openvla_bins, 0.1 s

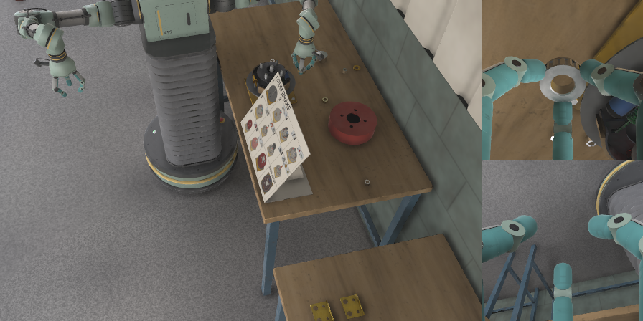R -644 -273 1775, 0 61 79, 59 -64 49, 50, tips 0 -33 147, 29 16 147, -29 17 147. L 273 -414 2099, 0 61 79, -27 76 -58, 34, tips 0 25 146, 22 -12 146, -22 -13 146. Base. Camera 1518, 0 -61 -80

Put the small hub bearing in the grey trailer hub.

128 128 128 128 128 128 90 128 128 128 128 128 128 128 128 128 117 123 115 128 128 128 35 128 128 128 128 128 128 128 128 128 128 128 128
